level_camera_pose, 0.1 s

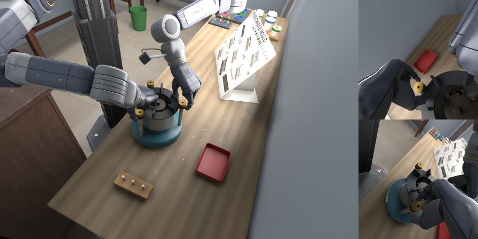R -80 482 411, 0 100 0, 41 0 91, 17, tips 15 24 124, 15 69 125, 6 45 63, -10 43 56, -22 42 51. L 58 481 466, 0 100 1, -72 0 70, 19, tips 15 -23 124, 16 -69 125, 7 -45 62, -10 -43 56, -22 -42 51. Base. Camera 649, 8 77 63, 100 -10 0
R480620353500600500541500591017t500500500i500500500m500500500r500500500l500500500 L515620367500600501428500570019t500500500i500500500m500500500r500500500l500500500 B500500500

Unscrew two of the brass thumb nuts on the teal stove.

R480620353500600500574500567019t500499500i500502500r500499501l501500501 L515620367500600500462500592020t500501500i500499500m500502508r500502504l500502505
